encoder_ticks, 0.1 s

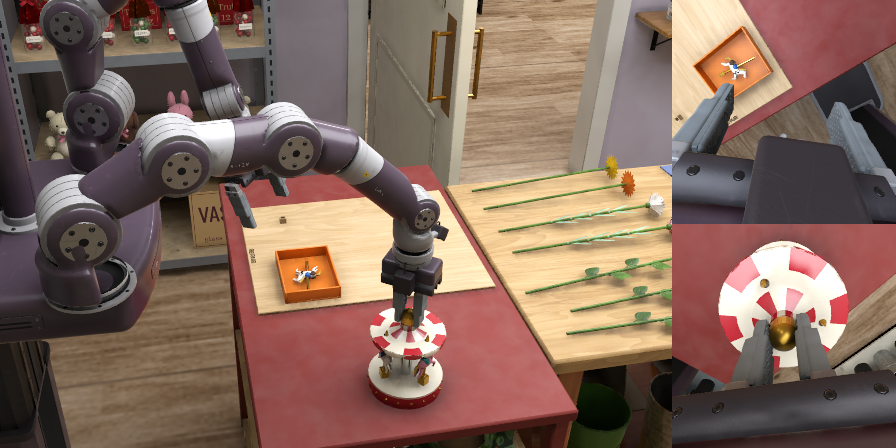R joints -13 61 19 54 0 45 138, 570 -74 164, 1 1 -100, 82 -58 1, 25. L joints -10 -6 43 127 -85 0 52, 337 141 283, 28 -5 -96, -65 -74 -16, 94. Torso joints 939. Base. Camera 253 -1186 1093, 14 83 -54, 99 -16 1
1905,2743,2264,2665,2051,2559,3614,25,1933,1979,2532,3491,1083,2051,2643,94,939,0,0,2048

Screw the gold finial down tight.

1905,2741,2264,2666,2050,2560,3614,0,1933,1980,2530,3492,1083,2051,2643,94,939,0,0,2048
